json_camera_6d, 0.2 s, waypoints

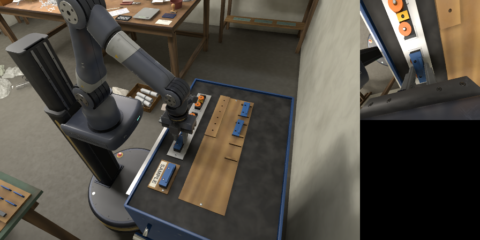R 2 69 805, 7 67 74, 92 24 -30, 25. Base. Camera 678, -7 -67 -74
{"arm": {"position": [0.002, 0.069, 0.805], "rotation": [0.375, -0.704, 0.603, 0.925, 0.238, -0.297], "gripper": 0.025}, "base": [0.000, 0.000, 0.000]}

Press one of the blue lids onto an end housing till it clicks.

{"arm": {"position": [0.003, 0.071, 0.807], "rotation": [0.375, -0.705, 0.603, 0.925, 0.238, -0.297], "gripper": 0.014}, "base": [0.000, 0.000, 0.000]}
